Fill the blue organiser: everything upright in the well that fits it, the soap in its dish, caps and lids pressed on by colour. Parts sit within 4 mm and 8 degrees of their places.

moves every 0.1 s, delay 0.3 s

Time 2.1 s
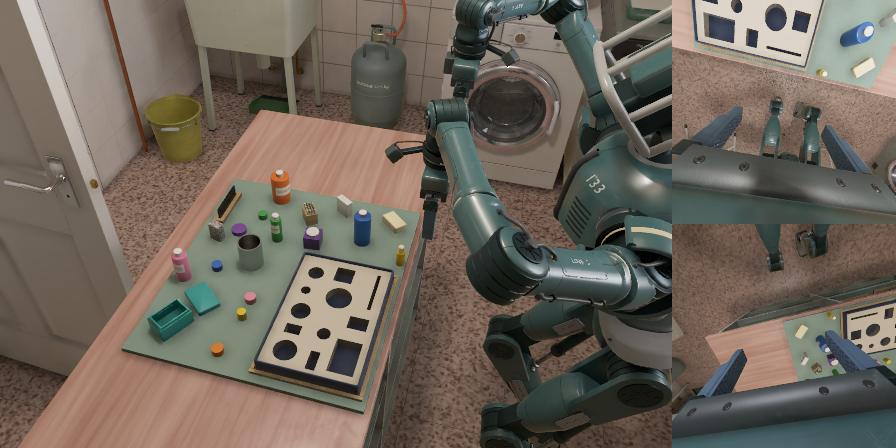C543 R566673525501600500470500405110e623632572 L546689460500600501529499596110e557646385

hold
B502500504
B506501515
B511502529
B516503543
B521504554
B525505564
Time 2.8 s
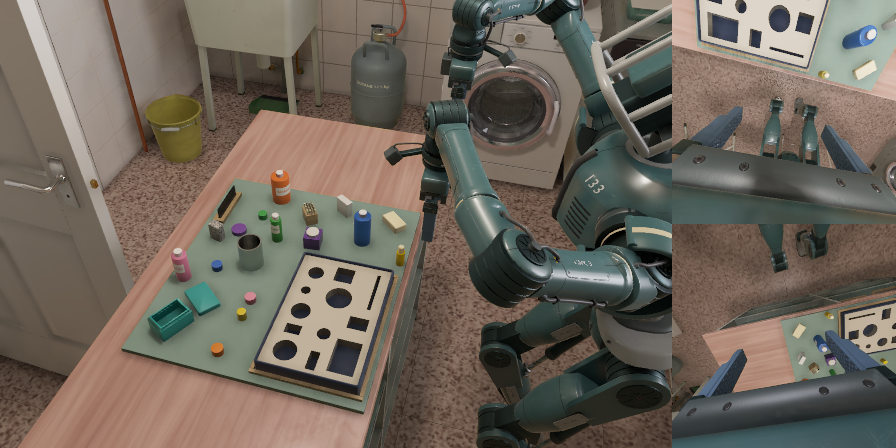C543 R562673522501600500474500403110e616632571 L544689456500600501525499597110e558646382

B528506570
B529506573
B528506574
B527505571
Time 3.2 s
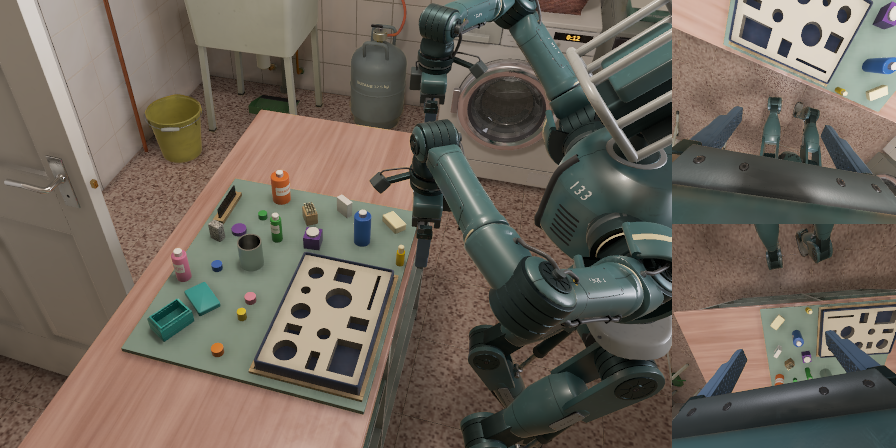C543 R539673502501600500495500400110e586632564 L535689434500600501504499600110e564646367

B525505564
B522504555
B517503544
B511502531
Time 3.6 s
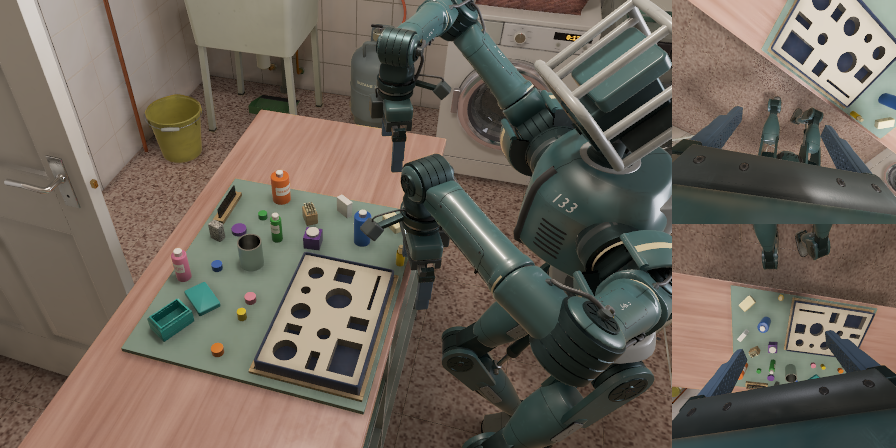C543 R523673482501600500514500401110e554632549 L532689414499600501485499599110e575646352

B506501517
hold
hold
hold
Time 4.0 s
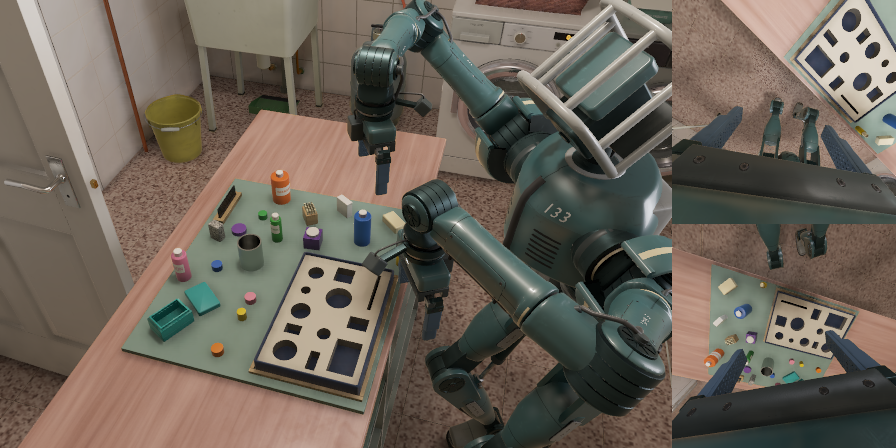C543 R516673469501600501524500403110e540632539 L532689403499600501475499597110e581646345

hold
hold
R503504503 L501500499
R506510506 L502500497
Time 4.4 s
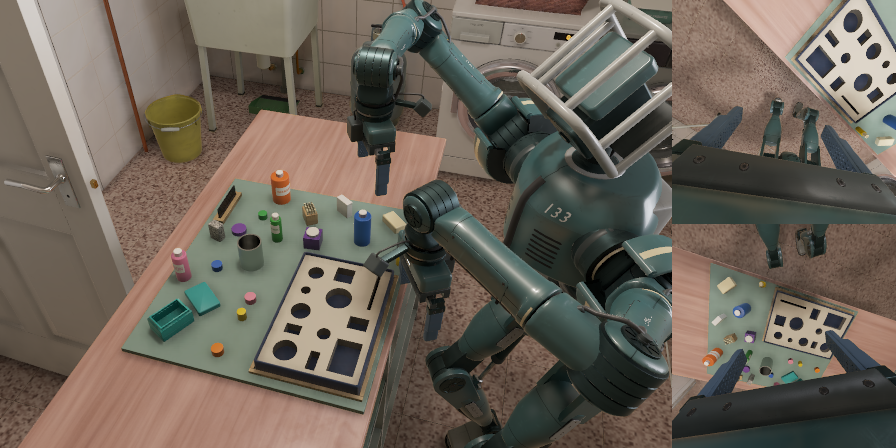C543 R516673470501600500524500403110e540632539 L532689403499600501475499597110e581646346

R510522509500501500500 L504500495
R512535512500502500460 L506500493
R514543514500503500460e501514520 L507500491
R515546514500503500460e501514519 L508500490
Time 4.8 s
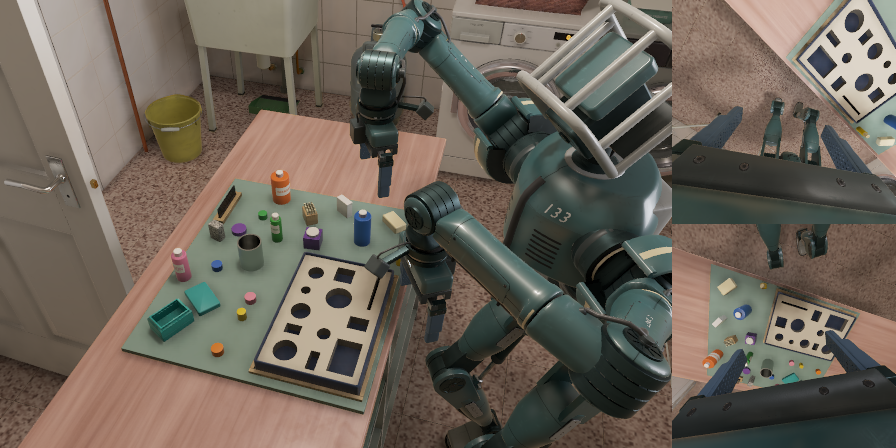C543 R519678472501600500523500403110e541634543 L533689402499600501475499597110e582646345

R515546513500503500460e500515517 L509500488
R515547514500503500460e499517516 L510500488
R515547514500503500460e499518515 L509500488
R515547514500502499465e498518513 L509500488
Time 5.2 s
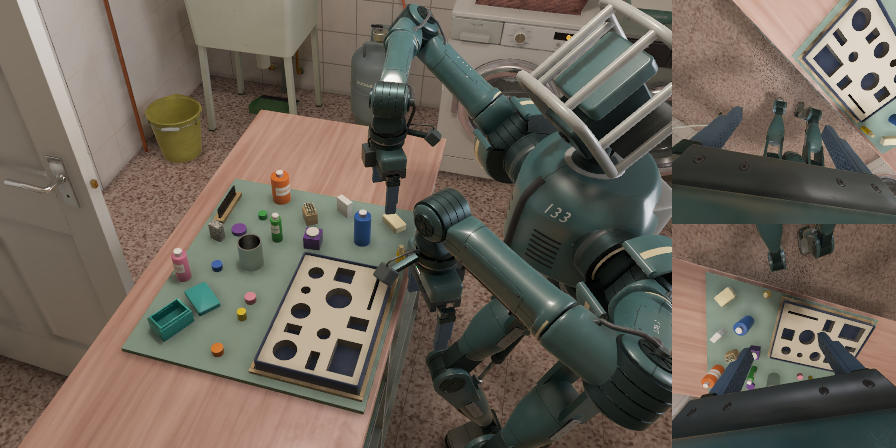C543 R525698478500600500519500402081e541640551 L537689398499600501476499597110e586648341

R514547514500502499500e498518512 L509500488
R514547513500503500500e497518509 L509500489
R513544512e496517507 L508500490
R511538510500502500500 L506500492
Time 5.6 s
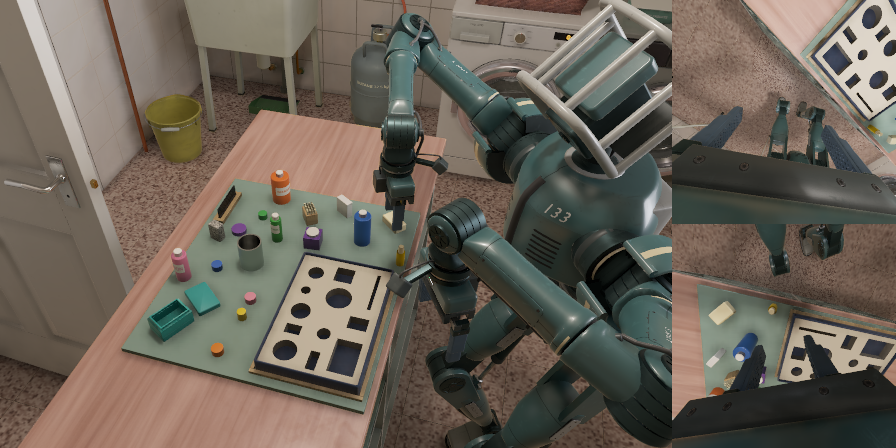C543 R532721485501600500515500401041e540648557 L541689392499600501475499597110e591650337

R507529506 L504500494
R503520503 L503500496
R501510501
hold
